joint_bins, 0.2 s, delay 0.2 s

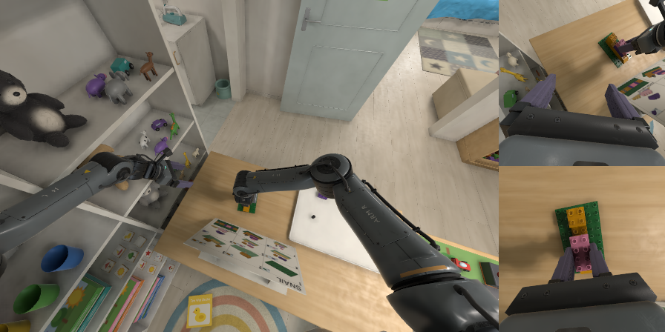R joints 71 10 -116 74 -58 -27 0, 503 -83 64, 27 -13 -96, -41 -91 0, 31. L joints 89 37 -117 75 -33 25 -115, 612 173 234, 13 -54 -83, -96 -29 4, 94. Torso joints 633. Base. Camera 224 -17 890, 48 -13 -87, -26 -97 0

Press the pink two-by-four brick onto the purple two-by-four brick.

128 128 128 128 128 128 128 110 128 128 128 128 128 128 128 255 128 128 128 128
